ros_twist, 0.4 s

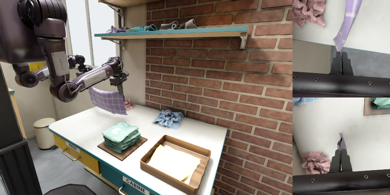R 462 -173 239, 22 1 -98, -98 -1 -22, 2. L 459 188 239, 21 0 -98, -98 -1 -21, 2. Base. Camera -239 -855 530, 78 53 -32, 57 -82 1

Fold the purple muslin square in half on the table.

right_twist: {linear: {x: 0.099, y: -0.002, z: -0.045}, angular: {x: 0.00, y: 0.03, z: 0.00}}
right_gripper: {position: 0.000}
left_twist: {linear: {x: 0.097, y: 0.000, z: -0.042}, angular: {x: 0.00, y: 0.02, z: 0.00}}
left_gripper: {position: 0.000}
cmd_vel: {linear: {x: 0.004, y: 0.000}, angular: {z: 0.000}}
